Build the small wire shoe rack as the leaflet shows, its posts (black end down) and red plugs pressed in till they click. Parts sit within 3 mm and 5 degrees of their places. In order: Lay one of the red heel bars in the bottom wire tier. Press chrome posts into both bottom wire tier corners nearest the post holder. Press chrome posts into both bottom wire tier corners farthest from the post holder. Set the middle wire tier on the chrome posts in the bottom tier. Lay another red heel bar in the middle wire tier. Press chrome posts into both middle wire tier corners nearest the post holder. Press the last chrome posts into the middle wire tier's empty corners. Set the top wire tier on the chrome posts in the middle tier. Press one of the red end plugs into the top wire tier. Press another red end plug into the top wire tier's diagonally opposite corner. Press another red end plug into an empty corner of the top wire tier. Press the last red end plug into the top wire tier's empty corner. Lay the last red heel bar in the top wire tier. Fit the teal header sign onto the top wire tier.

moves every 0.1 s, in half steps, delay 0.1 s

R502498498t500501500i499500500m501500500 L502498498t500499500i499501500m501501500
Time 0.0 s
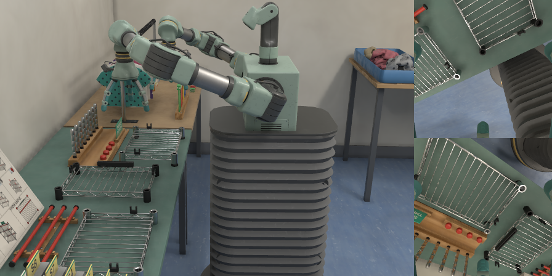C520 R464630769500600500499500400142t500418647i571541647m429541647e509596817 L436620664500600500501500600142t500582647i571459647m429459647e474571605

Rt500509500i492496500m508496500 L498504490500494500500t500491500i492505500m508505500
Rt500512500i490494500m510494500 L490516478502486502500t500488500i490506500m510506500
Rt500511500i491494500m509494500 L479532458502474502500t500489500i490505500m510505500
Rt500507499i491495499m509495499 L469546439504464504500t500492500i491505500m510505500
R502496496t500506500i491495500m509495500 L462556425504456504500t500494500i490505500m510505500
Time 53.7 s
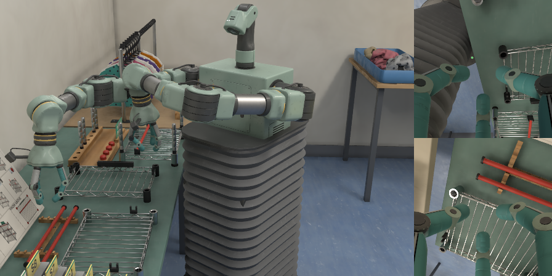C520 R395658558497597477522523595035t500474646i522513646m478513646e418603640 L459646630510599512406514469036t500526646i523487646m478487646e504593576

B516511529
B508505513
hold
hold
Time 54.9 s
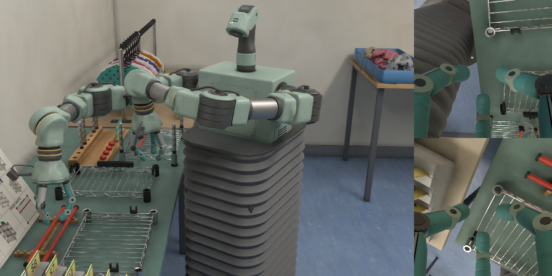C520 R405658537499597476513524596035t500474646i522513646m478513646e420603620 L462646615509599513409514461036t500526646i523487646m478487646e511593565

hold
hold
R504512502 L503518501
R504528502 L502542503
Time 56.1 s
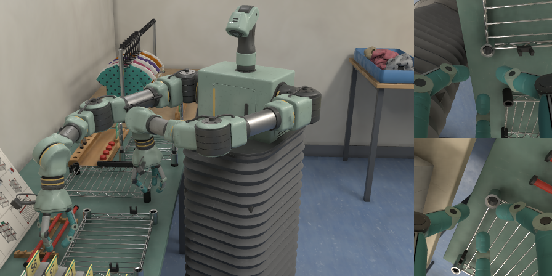C520 R405680537499597476513524596035t500474646i522513646m478513646e421616620 L461677615510599513409514461036t500526646i523487646m478487646e510613564

R504526502 L503540501
hold
L503504501
hold
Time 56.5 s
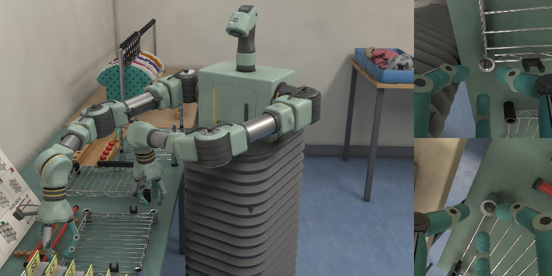C520 R405686537499597476512524596035t500474646i522513646m478513646e421620620 L461686616509599513409514461036t500526646i523487646m478487646e510620565

hold
hold
R501514502 L503516501e504520500
R501530502 L503532501500498500500e505532501
R501544502 L503546501
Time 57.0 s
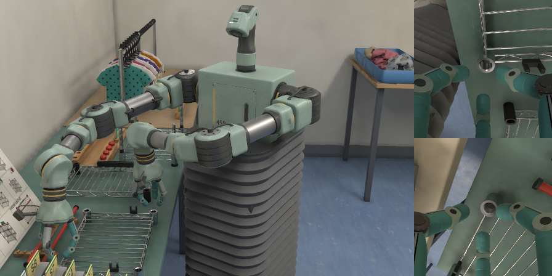C520 R404687537499597476512524596035t500474646i522513646m478513646e422622620 L461687616509599513409514461036t500526646i523487646m478487646e510622565

R504544502 L502544499
R504540502500500500500 L503540501
R505534504 L503534501
R504522502 L503524501
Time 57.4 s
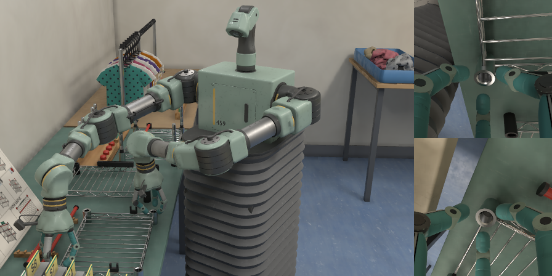C520 R404695537500597476512524596035t500474646i522513646m478513646e424626619 L461695616510599513409514460036t500526646i523487646m478487646e511627566

hold
R504500502
Rt500503500i497498500m502498500 Lt500496500i497502500m503502500
Rt500504500i496498500m503498500 L503498501t500495500i496502500m504502500
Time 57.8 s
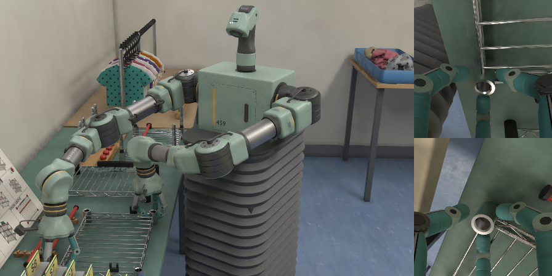C520 R404697537500597476512524596036t500474646i522513646m478513646e425627618 L461698616509599513409514460036t500526646i523487646m478487646e511628566

R504498502t500504500i496498500m503498500 Lt500495500i496502500m504502500
Rt500504500i496498500m503497500 Lt500495500i496502500m504502500
Rt500504500i496497500m504497500 Li496502500m504502500
Rt500504500i497498500 Lt500496498i495503498m505503498
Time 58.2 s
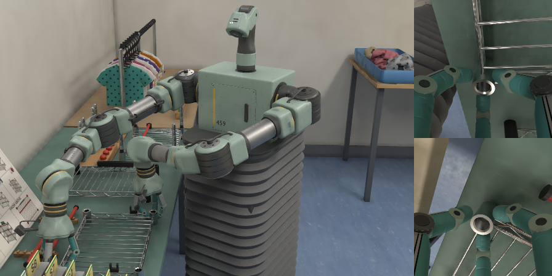C520 R404698537500597476512524596026t500479646i518510647m481512647e425627618 L461698615509599513409514460025t500520647i518490647m482489647e511628566

Rt500503499i495497498m505496498 Lt500488494i486509492m515509492
Rt500513494i483490490m517489490 Lt500480489i477513485m524514484
Rt500521488i474485481m527483481 L503498501t500479488i476513483m525515482
Rt500523487i473484480m528482480 Lt500482490i479511486m522514485
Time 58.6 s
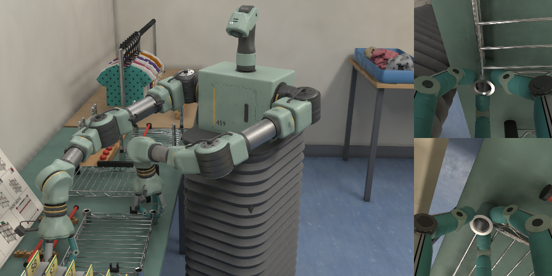C520 R404698537500597476512524596022t500481646i515509646m483511646e425627618 L461698615509599513409514460021t500519646i516491645m484490646e511628566

Rt500523487m528482480 Lt500484492i482510489m519513488
Rt500517490i480488487m522485486
Rt500516492i482489489m519486488
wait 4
R502492503
hold
hold
R504472502 L504476502i481509489m519514487
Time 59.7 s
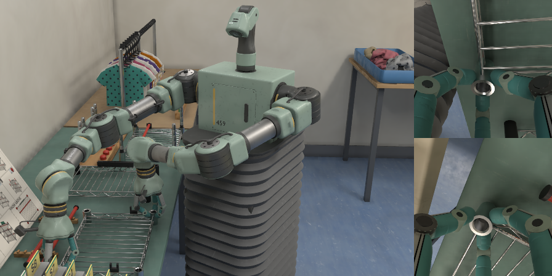C520 R404698537500597476512524596021t500481646i514509645m483511646e425627618 L461698615509599513409514460021t500518646i516492645m484490646e511628566

R503450505500502500500 L505454501
R494432510500508500500 L513434495501508502500
R483426519500516500500t500519490i479487487m522484485 L523428484501516502500
R469430534500528500500t500521488i477486484m525482482 L538432471500528500500t500482491i479510487m522516485
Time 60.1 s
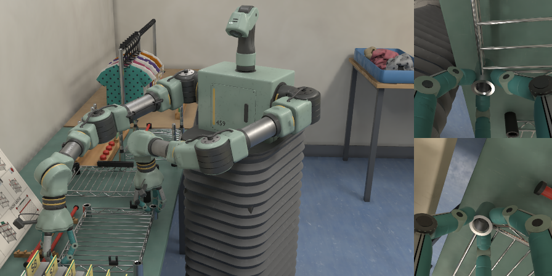C520 R404691538499597476514524596021t500481646i514509645m483511646e423624619 L462691615509599513409513462021t500519646i515491645m484490646e511625565

R459434545498536501500t500523486i474484481m527481480 L547436458500536500500t500479489i476512485m525517482
R452440556498544501500 L553440448500542500500t500477487i473513482m527518479
R455442561500546500500 L552442442500546500500m527519479
R458442566500548500500i475485482 L550444438500548500500
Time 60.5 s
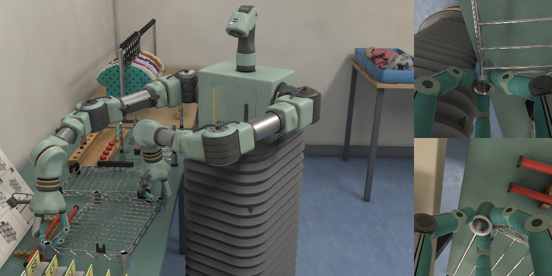C520 R395680546494597477537524590020t500481645i514508645m483510645e414617629 L470680607511599510402513484020t500518645i515491645m484490646e517613557

R463442568500548500500 L548444435500548500500
R470444571500548500500 L544446433499546498500
R475446572500546500500 L542446429499546498500
R483448575500546500500 L538448427499546498500
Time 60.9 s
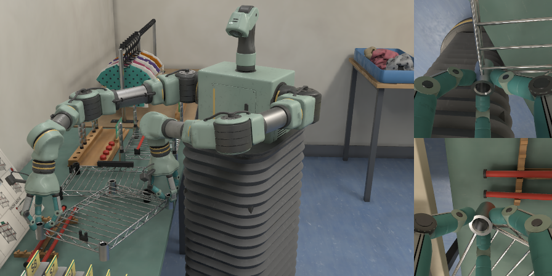C520 R390673555489597479557524579020t500481645i514508645m484510645e409612637 L477673598514599507401513508020t500518645i515491645m484490646e523605552

R491448575500546500500 L537450425500546500500
R499450577500548500500 L536452423500546500500
R509452578500548500500 L534454424500546500500
R517456580501548502500 L533454422500546500500
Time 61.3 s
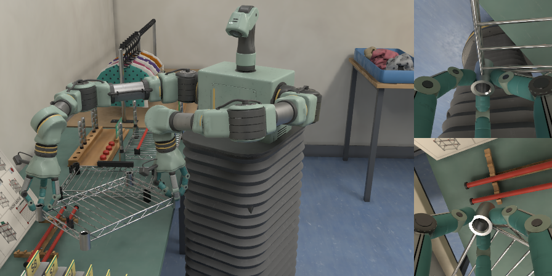C520 R388664569483597483578524558020t500481645i514508645m484510645e403607650 L483665584515599502408513537020t500518645i515491645m484490646e533593546

R526458580501546502500 L532456423500546500500
R535460579501546502500t500524486m526480480 L529458423500546500500
R544460579500546500500 L529462423500546500500
R553462578500548500500 L527464424500546500500
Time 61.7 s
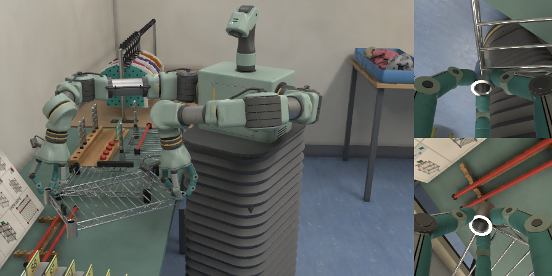C520 R392658582479597488590524536020t500481645i514508645m483510645e400603660 L488659571515599499421513560020t500518645i515491645m484490646e542586543

R559464577500548500500 L524466423498548501500
R567466574500548500500 L521466425498548501500
R573466573500546500500 L518466427497548499500
R579466572500546500500 L515468431499546498500
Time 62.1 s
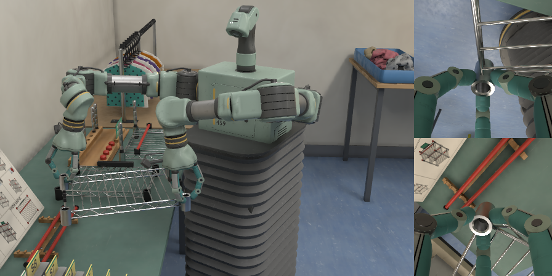C520 R402653595477597494597524511020t500481645i514508645m483510645e399601667 L491654558514599494440513579020t500518645i515491645m484490646e549580542

R584468569502546499500 L512468433499546498500t500478488m527520479
R590468566502548499500 L506468436500546500500
R593468564502548499500 L503468438500546500500
R595468560501546502500 L498468441500544500500
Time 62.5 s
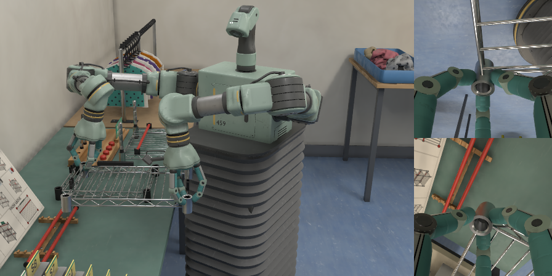C520 R413649605476597499597523488020t500481645i514508645m483510645e398599669 L492650549512599491460513590020t500518645i515491645m484490646e552577542

R592470555501544502500 L495470447497542499500
R581474543501538502500 L494474457497536499500
R563480533502528499500i476484483m526479480 L494480471497528499500
R539488519502518499500e503494482 L497486483
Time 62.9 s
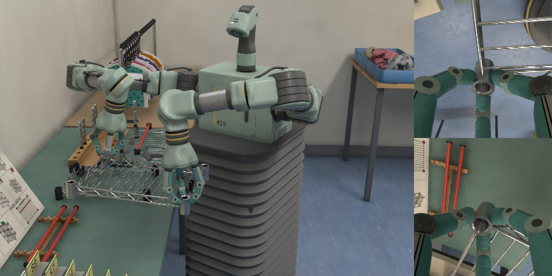C520 R427645613476597505591524466020t500481645i514508645m483510645e399597666 L491646540510599488482514597020t500518645i515491645m484491646e554574542

Re503494489
L503494498500502500500i474512483m527521478
hold
hold
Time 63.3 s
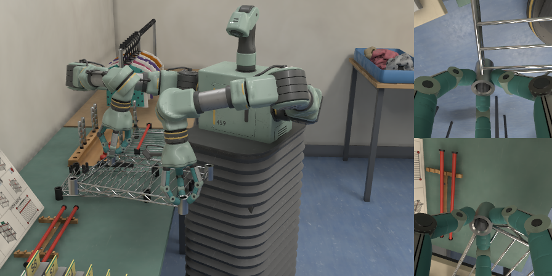C520 R431644615477597506589523461020t500481645i514508645m483510645e400596664 L490645539509599488487514598020t500518645i515491645m484491645e554573543

hold
B499500497
B496499488
R501496502 B491497475
B486495462
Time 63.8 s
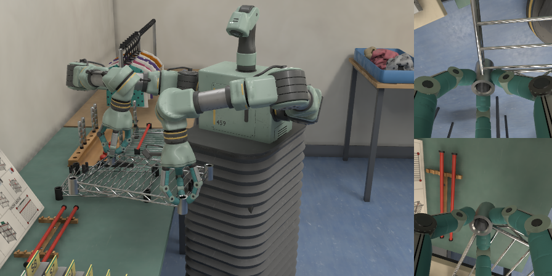C520 R430644617477597507588524459020t500481645i514508645m483510645e400596670 L488645540509599488489513599020t500518645i515491645m484491645e551573544

B482494450
B478494439
B475493430
B473492424
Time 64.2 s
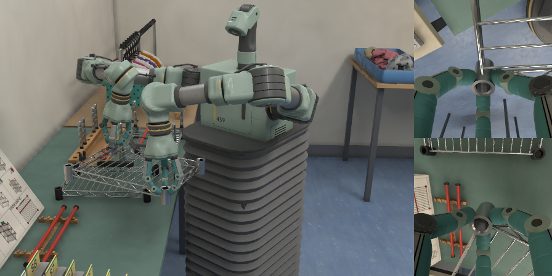C520 R427644643479597510581523446020t500481645i514508645m483510645e406596702 L473644557507599486504513599020t500518645i515491645m484491645e534573552

B471492421
B470493420
B471493420
Rt499525486i477485484m525478480 B473492423
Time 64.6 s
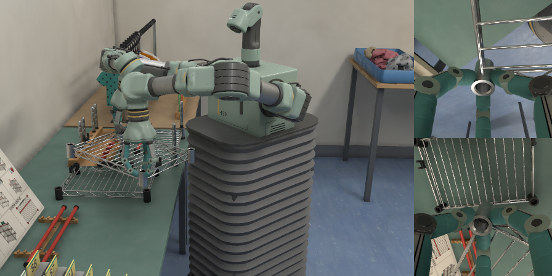C520 R430644680482597515567523429020t500481645i514508645m483510645e423596742 L456644587504599485526514596020t500518645i515491645m484491645e514573568

B475493429
B478494438
B481495448
B486495460
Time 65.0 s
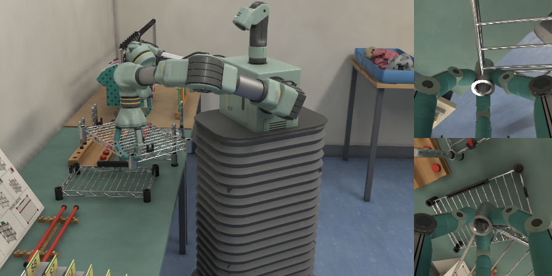C520 R438644708484597517554523419020t500481645i514508645m483510645e439596766 L447644611501599484543514589020t500518645i515491645m484491645e503573580

B490497472
B495498486
B499498492
B502495487
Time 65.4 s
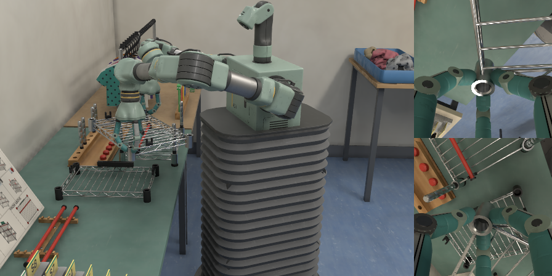C520 R444644721486597519546523415020t500481645i514508645m483510645e450596779 L444644624500599484550514585020t500518645i515491645m484491645e497573588

B504491473
B505486458
B505481446
B506478437
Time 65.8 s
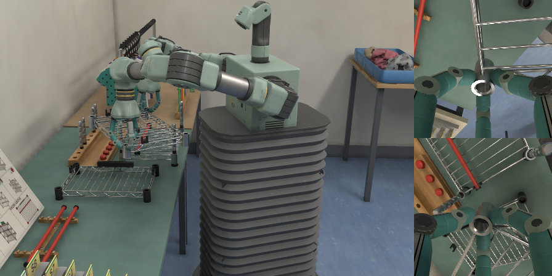C520 R444644730487597520541524412020t500481645i514508645m483510645e454596788 L438645633499599485556513582020t500518645i515491645m484491645e488573595

Li474511484m527521477 B507475429
B507473423
B507472420
B507473420
